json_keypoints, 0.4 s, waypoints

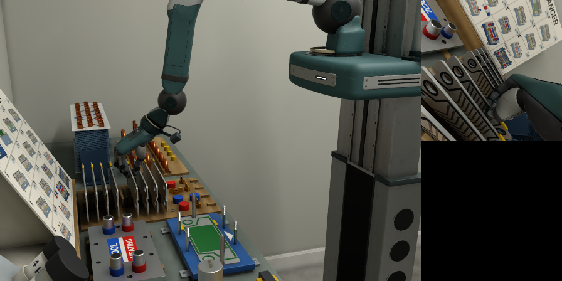R 556 -195 85, 0 -29 -96, 100 0 0, 1, tips 15 37 125, 21 54 125, 4 53 126. Base. Camera 717 1021 526, -30 -91 -28, -95 31 0
{"arm": {"points": [555.7, -159.7, 199.6, 545.0, -194.8, 84.8, 566.3, -194.8, 84.8], "thumb": [15.1, 37.4, 124.7], "index": [21.2, 53.9, 125.1], "middle": [4.5, 53.4, 125.6]}, "base": [0.0, 0.0, 0.000]}

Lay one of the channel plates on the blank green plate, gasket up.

{"arm": {"points": [555.7, -159.7, 219.3, 545.7, -194.9, 104.5, 565.7, -194.9, 104.5], "thumb": [17.1, 56.4, 118.7], "index": [20.3, 42.8, 121.2], "middle": [4.5, 50.5, 122.9]}}
